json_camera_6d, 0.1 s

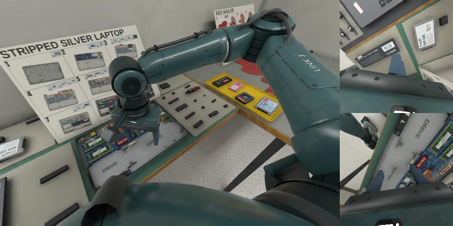R -81 78 401, -1 70 72, -99 -12 10, 71. L -462 122 287, 1 70 71, 4 -71 70, 0. Base. Head -20 46. Camera 401, 0 -70 -72
{"right": {"position": [-0.081, 0.078, 0.401], "rotation": [-0.155, 0.709, -0.688, -0.988, -0.116, 0.104], "gripper": 0.071}, "left": {"position": [-0.462, 0.122, 0.287], "rotation": [-0.999, -0.028, 0.035, 0.045, -0.713, 0.699], "gripper": 0.000}, "base": [0.000, 0.000, 0.000], "head": [-0.346, 0.800]}

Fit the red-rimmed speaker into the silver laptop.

{"right": {"position": [-0.053, 0.045, 0.434], "rotation": [-0.492, 0.627, -0.605, -0.871, -0.351, 0.344], "gripper": 0.071}, "left": {"position": [-0.462, 0.122, 0.287], "rotation": [-0.999, -0.029, 0.035, 0.045, -0.713, 0.700], "gripper": 0.000}, "base": [0.000, 0.000, 0.000], "head": [-0.346, 0.800]}
